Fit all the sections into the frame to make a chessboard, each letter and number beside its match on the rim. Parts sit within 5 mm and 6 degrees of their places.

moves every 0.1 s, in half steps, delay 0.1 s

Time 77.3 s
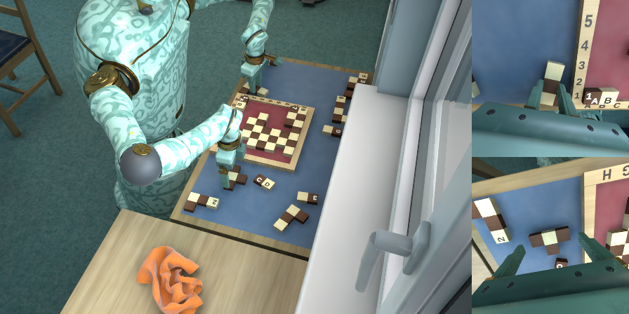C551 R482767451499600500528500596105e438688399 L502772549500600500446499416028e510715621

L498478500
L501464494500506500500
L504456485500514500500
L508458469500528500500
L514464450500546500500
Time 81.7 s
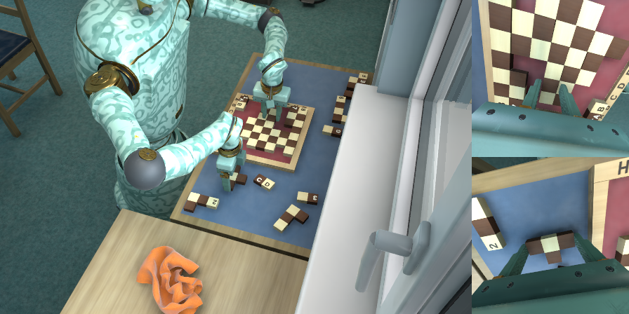C551 R482774451499600500528501596088e439693399 L514769508499600499406500533036e517724580

R509458505500490500500 L502474554
R517454510502476500500 L503484576500500500539e499494573
R534456518504456500500 L506488600e489498598
R551460524504438500500 L506490618e481494615
R566472530506418501500 L505492626e468490625
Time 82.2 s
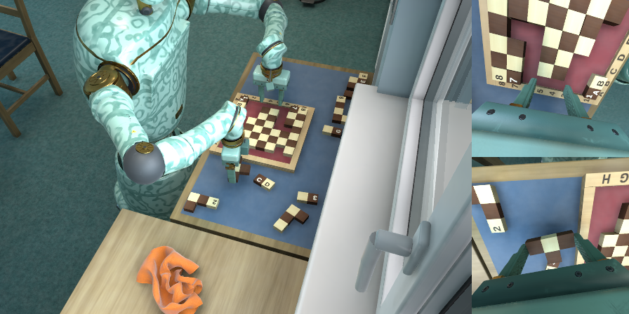C551 R486764453499600501510499600088e440688400 L515763524500600499406500533069e517721596

R579488535506402501500 L505496628e456488624
R583500537506396501500 L507498626502502502500e444486621
R581508537506398503500 L507502628
R572514534506408503500 L505506628
R560518527504422504500 L505510626
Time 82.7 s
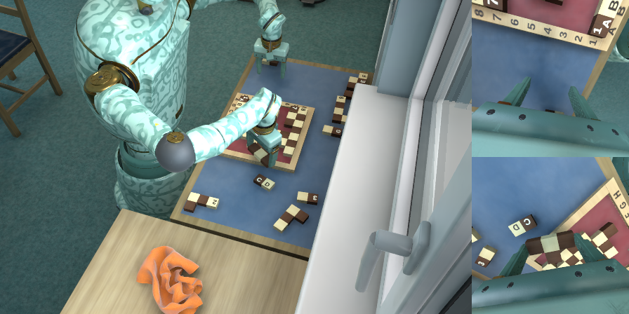C551 R506761462493600505430491571088e457693412 L517762558500600499406500534075e504717629

R540514517502446502500 L505512612500500500500
R525510509500466500500 L505514594
R510504503500484498500 L502512564
L500508538
L500502518
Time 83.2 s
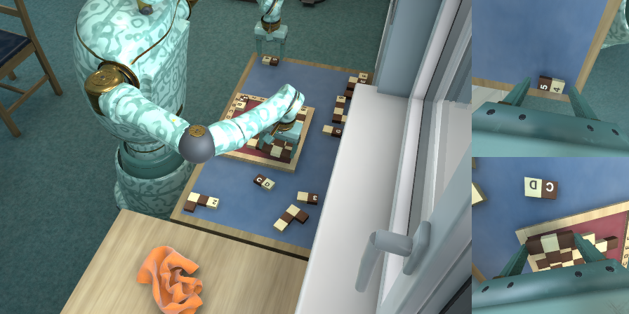C551 R517764467488599503406488533088e466699421 L518766585500600499406500534075e484707650

hold
hold
hold
L500500500
hold
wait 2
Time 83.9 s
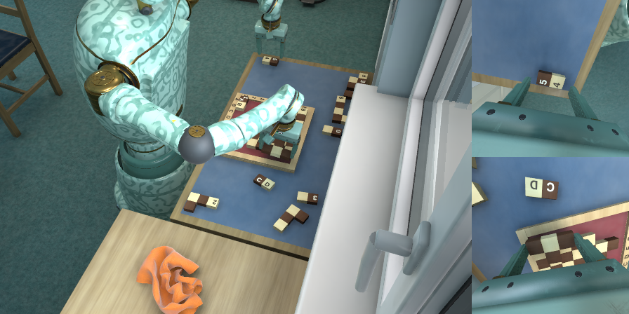C551 R517764467489599503406488533088e466699421 L518766588500600499406500534075e482705651

R500502500 L498502500
R500506500498498502500 L498508500
R498512500 L498514500
R500514500500500500500 L500518502
R502510498 L500520500
R502504498500500498500 L498520500
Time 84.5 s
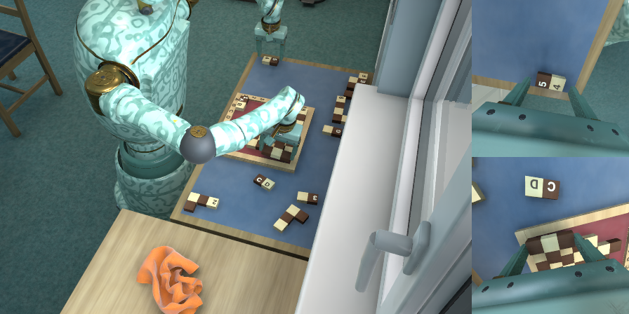C551 R517766467488599503406487532088e466700422 L518769588500600499406500534075e482706651

R500504500495500489500 L498518500
R498506500491500479500 L500514500
R498506504494500483500 L500508500
R499504508499500494500 L500504500
R499506508
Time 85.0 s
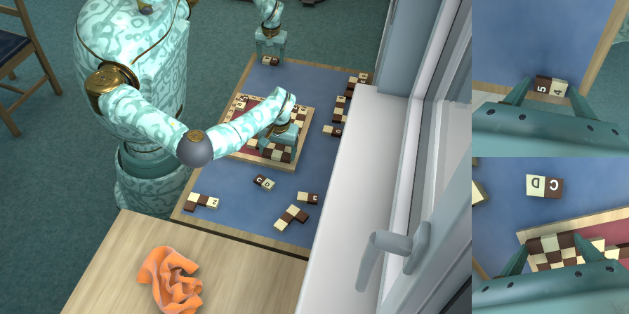C551 R517768467499600499405499533088e465701420 L518774588500600499406500534075e482708650

R498508504
R498508500 L498498500
R500508498
hold
R500502498
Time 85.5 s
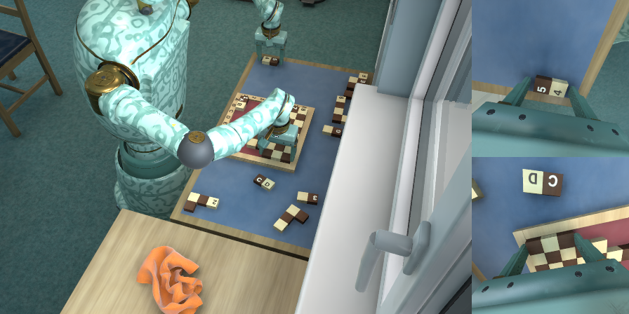C551 R517771467499600499405499532088e465703420 L518774588500600499406500534075e482708650

hold
hold
R498500500500500500510 L500500500500502500460
R498500500500500500508 L500500500500502500460
L498498500500500500460
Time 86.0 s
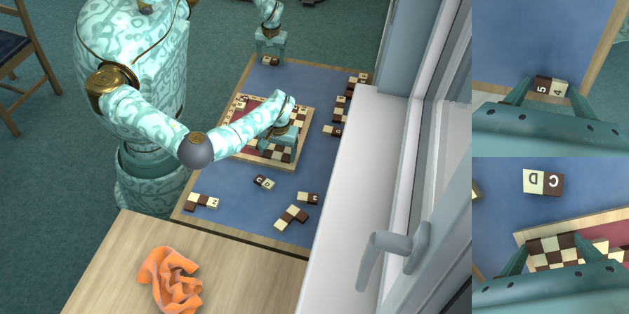C551 R517771467499600499405499532098e465703420 L518774588500600499406500534070e482708650

L498498500500500500490
R500496500 L500496500500500500490
R500484500 L500484500500500500490
R500472498 L498470498
R503470492 L497460488
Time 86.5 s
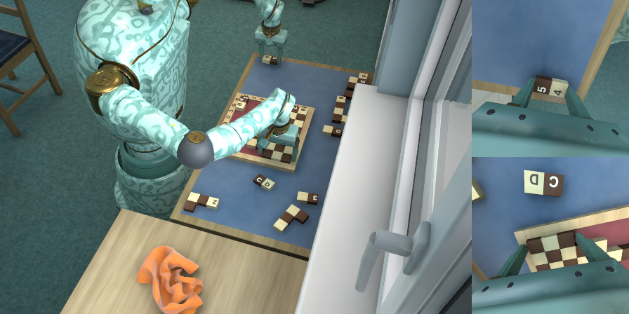C551 R517769467498600499405499532096e465702420 L518772588500600499406500535058e482707650

R510476481500498500479 L499456472
R520484461500496500500 L498460448
R528490444500496500500 L495468426
R536492427500494500500 L495478404
R544494416500492498500 L495486386500498500500
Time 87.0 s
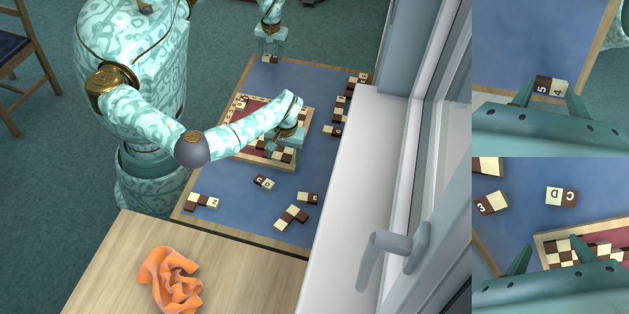C551 R522764457498600499405499530075e463700418 L517762575500600500406500534058e490711644

R548498410500492498500 L496494378
R548502410498492498500 L495498376
R541508421498492498500 L494506378
R534514433500494500500 L492512380
R525512453500496500500 L494516394
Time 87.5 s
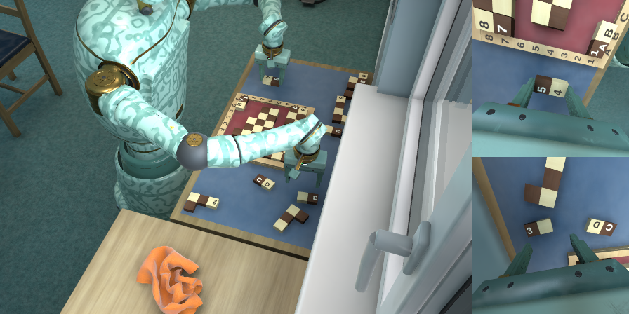C551 R534765435498600500403499523075e464703419 L516762542499600500406499534058e511719616

R515508472498496498500 L496518412
R507502489 L497514438e507520439
L498508464e502516464
L498504484
L500502496500498500500
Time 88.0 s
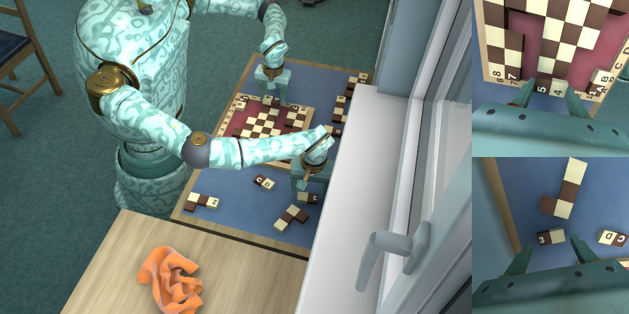C551 R537767429499600499402499520075e466705422 L516765524499600500406500534058e517723596

hold
hold
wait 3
R498502500 L498502502
R496506498500502500500 L500508504500502498500
R496512498 L500512504
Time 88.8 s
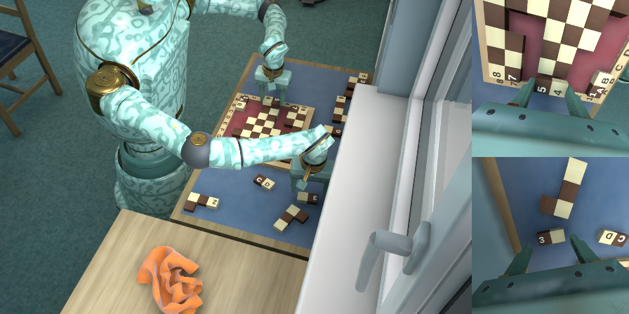C551 R537767429499600499402499521075e466705422 L516766524499600500406499533058e517723595

R498518500 L500512500
R500520500 L498510496
R500518500 L495508495
R498514500 L498508496
R498512500 L500508498
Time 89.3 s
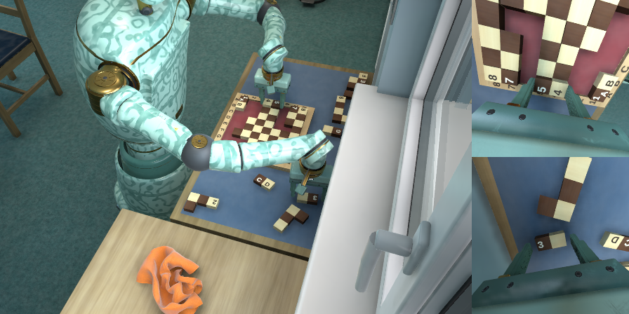C551 R537772429499600499402499521075e466708422 L516769523500600500406500534058e516725595

R500508500 L500508502
R500504500 L498506504
L498504504
hold
L500500500
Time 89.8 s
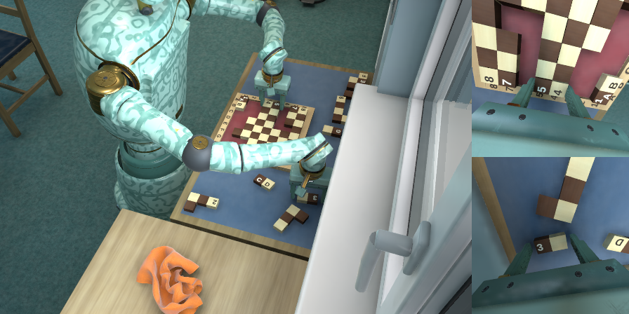C551 R537774429499600499402499521075e466709423 L516771524500600500406500534058e515727595

hold
hold
R498500500500500500460 L500500500500498500510
R498498500500500500460 L500500500500498500508
R500498500500500500460
R500498500500500500490
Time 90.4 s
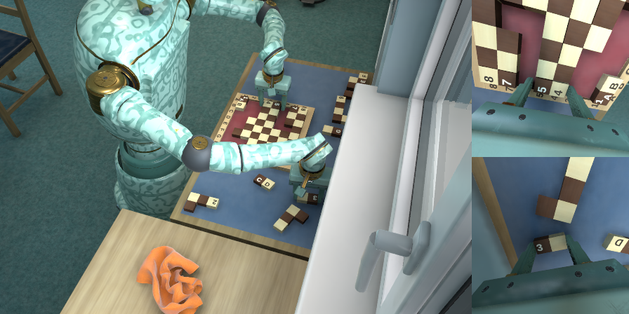C551 R537774429499600499402499521058e466709423 L516771524500600500406500533066e515727595

R498492502500500500490 L498492500
R498478502500500498490 L498478500
R497464506500496498500 L506468503498496500500
R492456519500490500500 L519468508498490500500
R485456542500482502500e495472491 L538476516496478500509
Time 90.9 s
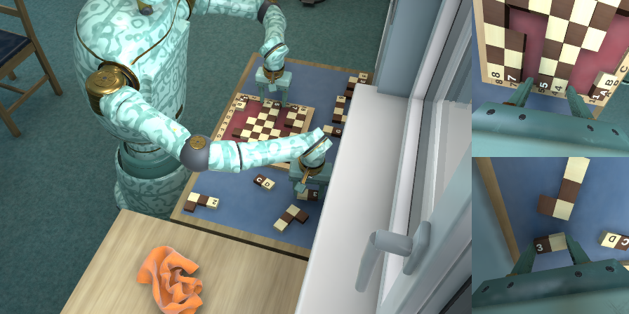C551 R536769430500600499402500519058e465707421 L517767524500600499405500531066e516724596

R476460565500472502500e493472489 L563482523494464501500
R468470590502462500500 L589488534492452501500
R461480613502452500500 L612488541488440501500e492500535
R457488626500444502500 L626488545486432500500
R455492628500442502500 L629492549487428495500
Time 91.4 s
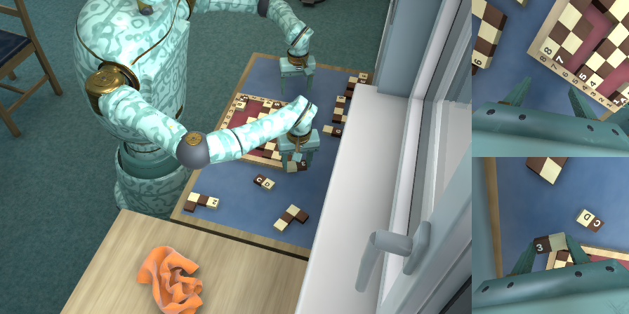C551 R529761452500600499401500486058e464702419 L540763532500600491401499489075e515721603

R453496630502444502500 L631494549489428493500
R453498630502444502500 L631498549489428493500
R455502630500442502500 L633502549489428491500
R455504630500442500500 L635506549491428489500
R455508628500444500500 L622510546493434489500
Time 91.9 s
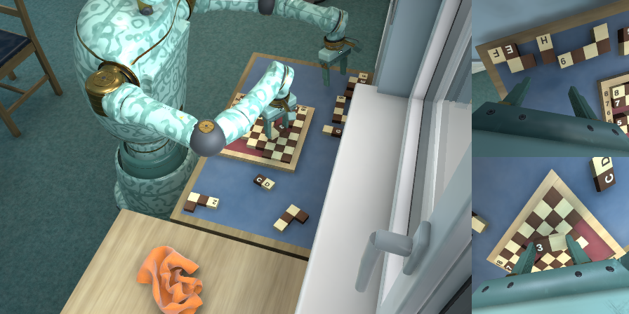C551 R517760487499600499422499437058e471702429 L575763546513598486429499429075e516719604

R455512626502444502500 L608510542495442489500
R458516620502448502500 L582512533497456490500
R464518603502456500500 L555508522499470492500
R473516578500466500500 L529504511499484494500
R482510550500478500500
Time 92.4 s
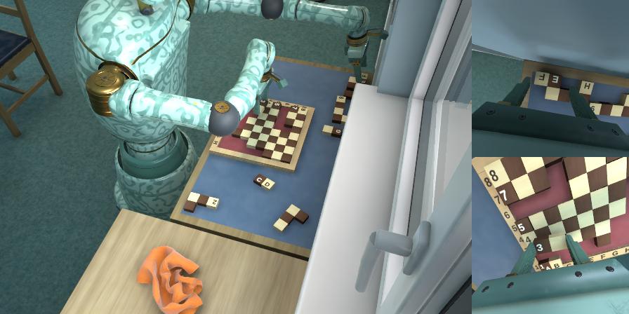C551 R506764518499600499459499409058e479707449 L598766555524597490464499407075e519716592

R489504527502488500500 L502498500
R495500511 L500498498502500498500
hold
hold
hold
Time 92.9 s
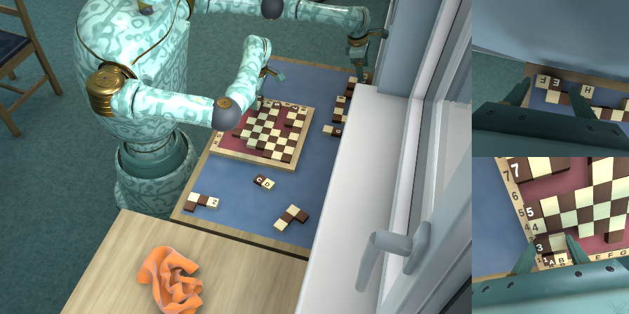C551 R504765523499600500467499406058e480709455 L599766555526596490465500406075e519716591

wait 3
R498502500500498498500 L498502500
R500506498 L500508502
R500512498 L500514502
R500514500 L500518500
R498516500 L500520500
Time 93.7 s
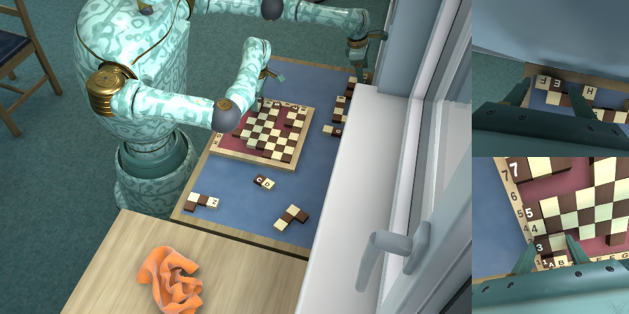C551 R504767523500600500468500405058e480710455 L599768555526596490465500406075e519717591

R500514500 L498520500
R504510500 L498516500
R506508501 L498512500
R504506502 L500508500
L500504500
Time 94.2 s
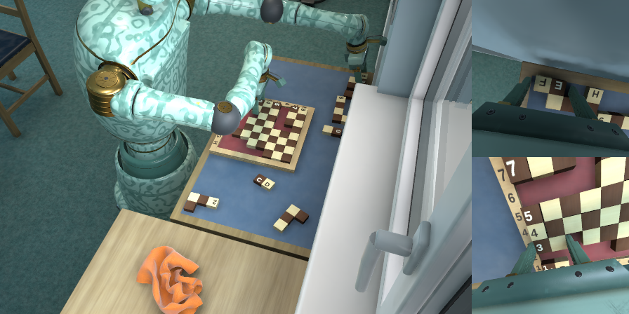C551 R505771523500600499468499405058e480712455 L599773555526596490465500406075e519719590

hold
hold
R500500502500500500510 L498500500500500500460
R500500502500500500508 L498500500500500500460
R498500500 L500498500500500500460
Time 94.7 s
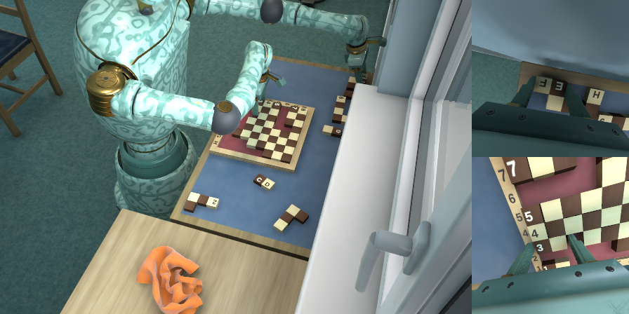C551 R505771523500600499468499405068e480713456 L599774555526596490465500406058e519719590

L500498502500500500490
R498492500 L498490500500500500490
R498478500 L498476500500500500490
R499470494 L492464497500504500500
R498472480500502500500 L479456490500514500500
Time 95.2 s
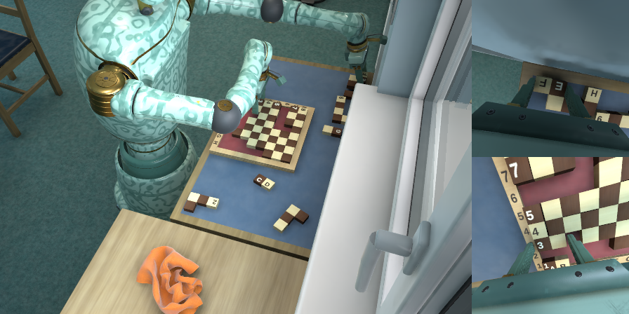C551 R505768523500600499468499405066e480711456 L599771555526596490465500406058e519718590

R498480462500506500479 L459458479500530500500
R497486440500508500500 L436464467500548500500
R496488416500510500500 L412472456500566500500
R496488396498512500500 L389482447500582502500
R494490384498514500500 L374490440500592502500
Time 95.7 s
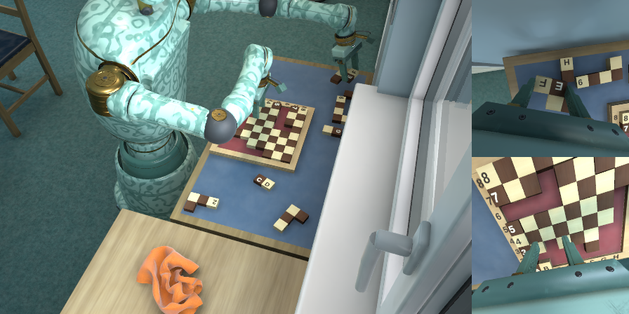C551 R505763507500600500461500408045e477707443 L583761547521596481430501429058e516720601

R494494380500516500500 L370494439500594502500
R496496378500516502500 L368496439500596502500
R496500378498514502500 L368496439500596504500
R496504380498514500500 L368498441500596504500
R494508382500516500500 L368500443500596502500
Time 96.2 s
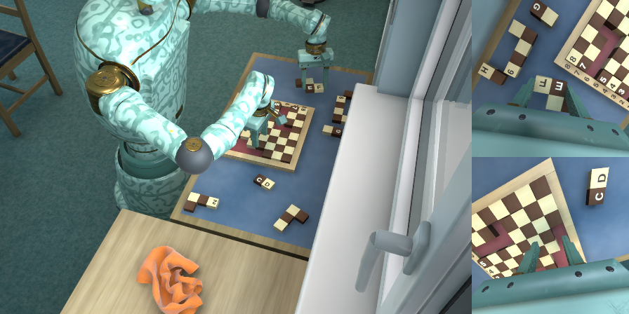C551 R504763475500600499449499414045e463706419 L549759531499596473400501508058e513724606

R495512388500514502500 L369500445500596502500
R496516402498512500500 L367502445500598502500
R497514426498510500500 L369504445500596502500
R498510452500506500500 L371506447500596502500
R499504474500504500500 L373506449500596502500e500514411
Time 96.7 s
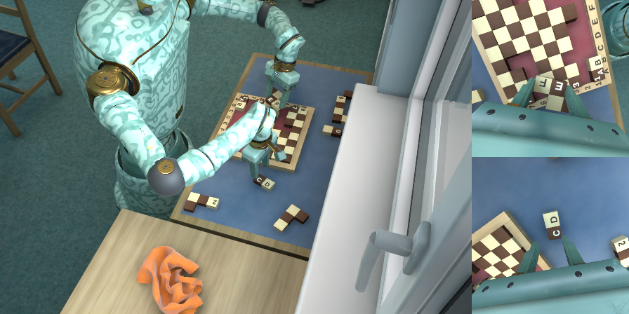C551 R503766449499600500439499421045e448708405 L514760516478596484443501582058e515727595

R499502490 L375508448500594502500e494516402
L384512453500588502500e488514403
L399516460500576500500e481514412
L424514469500558500500
L449510480500538500500
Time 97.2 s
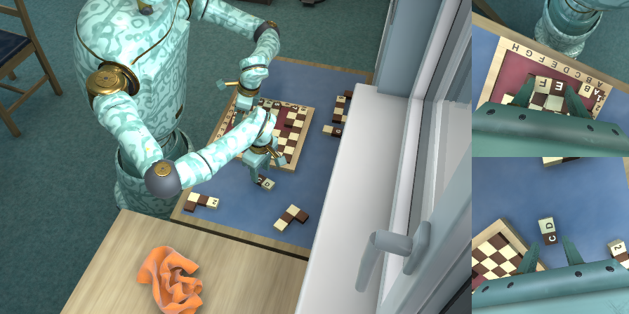C551 R503767447499600500438499421045e446708404 L484764503473596505520500598058e513730570

L473506489498520502500
L490502497
L498498500500500500500
R498498500
hold
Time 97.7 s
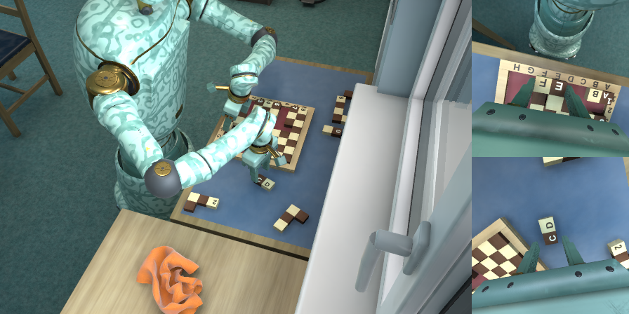C551 R503767447499600500438499421045e446708404 L479765501473596509533501594058e511731564

hold
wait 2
R500502500 L500504502
R500508500 L500508502
R500514502 L500510500
R498516502 L502512500500500498500
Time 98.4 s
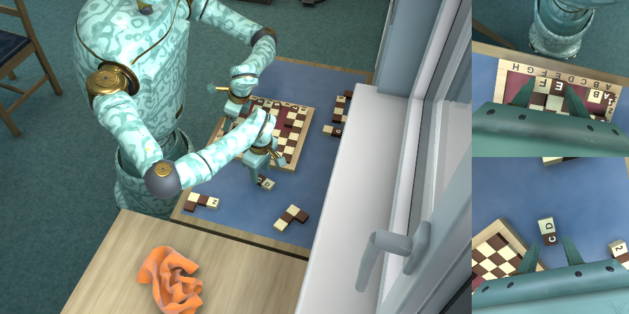C551 R503768447499600500438499421045e446709404 L479766501473596509532501595058e511732564

R498518500 L504510498
R500518500 L505508495
R500516500 L505508495
R500512500 L502508498
R498508500 L498508500
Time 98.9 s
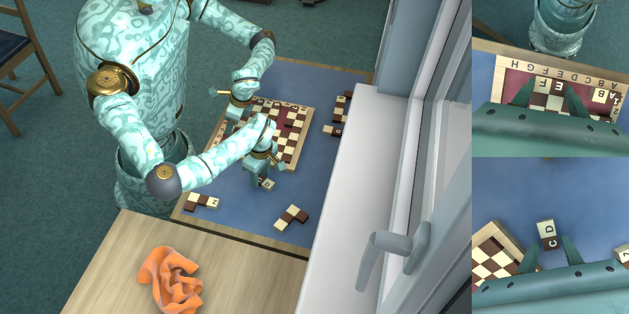C551 R503773447499600500438499421045e446712404 L481769500474596509532500595058e510734564

R498504500 L494506501
L496504500
L498502500
hold
hold
R500500500500500500460 L498502502500500500510
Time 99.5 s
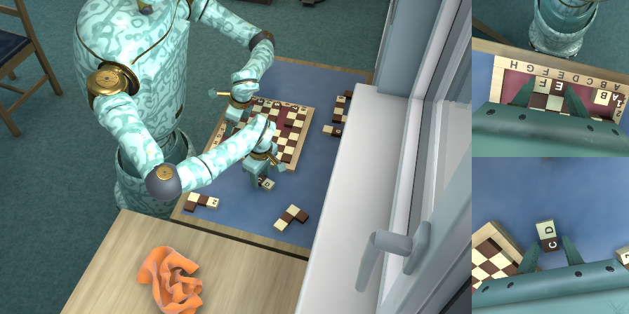C551 R503774447499600500438499421045e446712404 L480770500474596508533500595058e509735564

R500500500500500500460 L498502502500500500508
R500498502500500500471
L500498500
R498490500 L500490500
R498478500 L500476500
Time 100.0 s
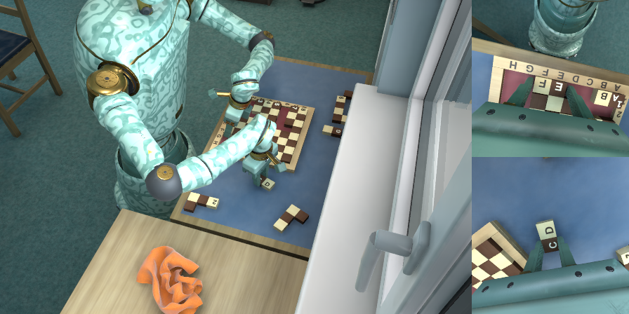C551 R503774447499600500438499421028e446712405 L480770500474596509533500595066e509735564

R498464500 L504470502500494500500
R498456500 L517474506500484500500
R497458508500502500500 L538482512500468498479e514492531
R496462519500508500500 L562488517500448498500e514498551
R492472537500518500500 L585492524500426496500e514496569
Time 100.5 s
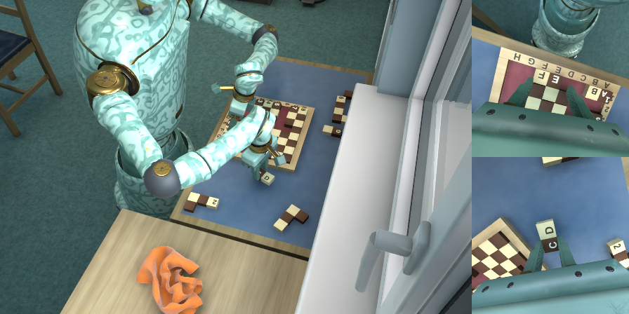C551 R503765448499600500438499422028e446707404 L484765501474596505520500598066e512731567

R487482558500528502500 L608490531500408496500e514490581
R481488579502540502500 L621490536502398496500e512486581
R476490600502548502500 L625492538502396496500e508484572
R473492610502554502500 L627492537503394494500e505482562
R473494612504556502500 L626494540504394496500e504480548
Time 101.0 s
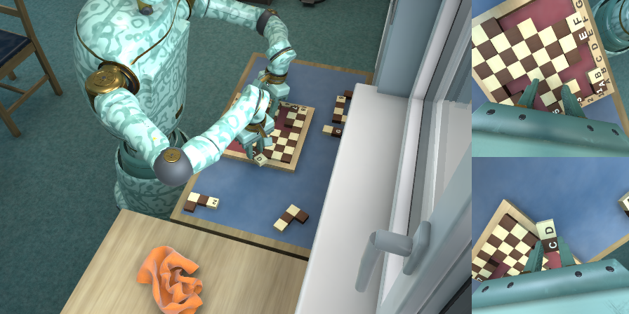C551 R499760465499600500417499444028e454701409 L513763510481597486440500580045e515728587

R473496612504556502500e555484556 L626498540504396498500e504480536
R473500614504556502500e556486566 L628500539506396497500e505480522
R475506614504556500500e555486572 L628500541506396497500
R473512614504558500500e554486580 L626502543504394498500
R476514604504554500500e546492581 L624506544504394500500
